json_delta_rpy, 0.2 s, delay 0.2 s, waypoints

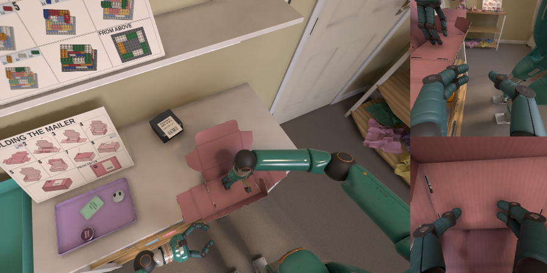R 481 -24 19, 0 1 -100, 2 100 1, 64, tips 0 -40 145, 12 41 146, -12 41 146. L 337 178 27, -2 -94 -34, -100 3 0, 35, tips 0 27 145, 12 -26 147, -12 -26 146. Base. Camera 285 199 891, 45 -19 -87, -41 -91 -1

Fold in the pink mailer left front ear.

{"right": {"position": {"x": -1.2, "y": -3.8, "z": -11.6}, "rotation": {"roll": -0.7, "pitch": 0.5, "yaw": -0.2}, "grip": 0.49, "thumb": {"thumb_x": 0.0, "thumb_y": 0.0, "thumb_z": 1.0}, "index": {"index_x": 0.0, "index_y": -1.1, "index_z": 0.3}, "middle": {"middle_x": 0.0, "middle_y": -2.1, "middle_z": 0.3}}, "left": {"position": {"x": -3.0, "y": -6.0, "z": -1.0}, "rotation": {"roll": 0.0, "pitch": 0.2, "yaw": -0.2}, "thumb": {"thumb_x": 0.0, "thumb_y": 0.2, "thumb_z": -0.1}, "index": {"index_x": 0.0, "index_y": 0.8, "index_z": -0.3}, "middle": {"middle_x": 0.0, "middle_y": -0.2, "middle_z": -0.2}}, "base": {"forward": -0.1, "left": 0.0, "turn_left": 0.0}}
